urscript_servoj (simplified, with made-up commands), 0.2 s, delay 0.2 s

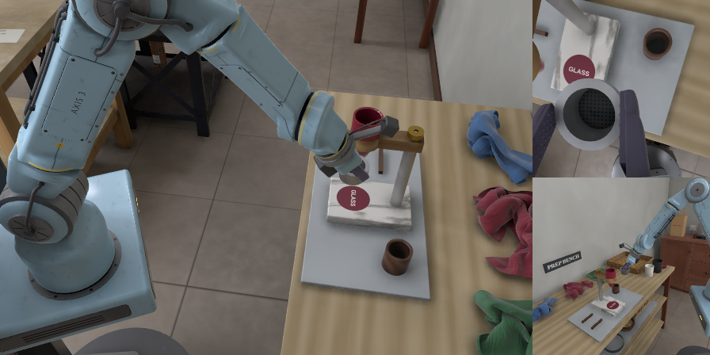R joints 20 25 13 120 131 -1 41, 587 -72 255, 58 -1 -81, -3 -100 0, 55. Torso joints 584. Base. Camera 243 -598 890, 21 65 -73, 95 -31 -1
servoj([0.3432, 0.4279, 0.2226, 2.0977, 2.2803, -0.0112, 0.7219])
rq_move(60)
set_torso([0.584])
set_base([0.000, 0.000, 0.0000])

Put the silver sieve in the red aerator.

servoj([0.5277, 0.3892, 0.5655, 1.9374, 2.5551, -0.3453, 0.6474])
rq_move(94)
set_base([0.000, 0.000, -0.0001])
